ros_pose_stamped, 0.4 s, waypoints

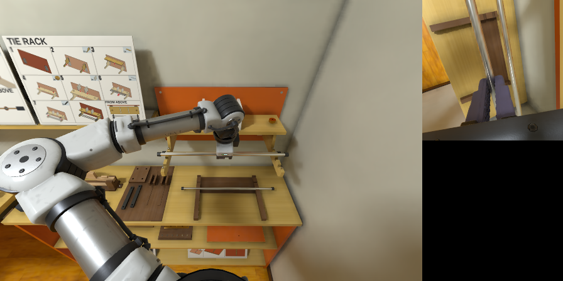R 683 -39 323, 33 0 -94, 94 0 33, 9. Base. Head 0 39. Camera 256 0 731, 78 0 -63, 0 -100 0
pose: {position: {x: 0.6826, y: -0.0389, z: 0.3228}, orientation: {x: 0.697, y: 0.696, z: 0.121, w: 0.118}}
gripper: {position: 0.0090}
base: {forward: 0.0000, left: 0.0000, turn_left: 0.000}
head: {pan: 0.000, tilt: 0.682}

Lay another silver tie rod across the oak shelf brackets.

pose: {position: {x: 0.6870, y: -0.0381, z: 0.3194}, orientation: {x: 0.696, y: 0.694, z: 0.133, w: 0.130}}
gripper: {position: 0.0001}
